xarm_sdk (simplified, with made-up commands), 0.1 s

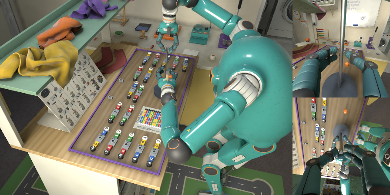R 414 -17 291, 0 0 -100, -97 -25 0, 14, tips 0 -17 146, 12 15 147, -12 15 147. L 414 -18 163, 30 -96 0, -96 -30 -1, 18, tips 0 18 145, 12 -17 147, -12 -17 146. Base. Camera 185 1049 930, 23 -72 -66, -95 -30 0
right.set_servo_cartesian([414.1, -17.2, 290.9, 179.9, 0.1, -75.6])
right.set_gripper_position(97)
right.move_thumb(0.0, -16.6, 145.8)
right.move_index(11.5, 14.8, 146.7)
right.move_middle(-11.5, 15.1, 146.8)
left.set_servo_cartesian([414.5, -17.9, 163.0, -101.2, -89.5, -151.6])
left.set_gripper_position(123)
left.move_thumb(0.0, 18.4, 145.3)
left.move_index(11.5, -17.1, 146.5)
left.move_middle(-11.5, -17.0, 146.3)
base.move(0.0, 0.0, 0.0)

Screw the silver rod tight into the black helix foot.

right.set_servo_cartesian([412.7, -18.2, 290.7, 180.2, 0.1, -46.3])
right.set_gripper_position(76)
right.move_thumb(0.0, -13.5, 145.8)
right.move_index(11.5, 12.3, 146.7)
right.move_middle(-11.5, 11.9, 146.8)
left.set_servo_cartesian([414.5, -18.0, 162.8, -103.4, -89.5, -149.5])
left.set_gripper_position(126)
left.move_thumb(0.0, 18.7, 145.3)
left.move_index(11.5, -17.2, 146.5)
left.move_middle(-11.5, -17.1, 146.3)
base.move(-0.1, -0.2, 0.0)
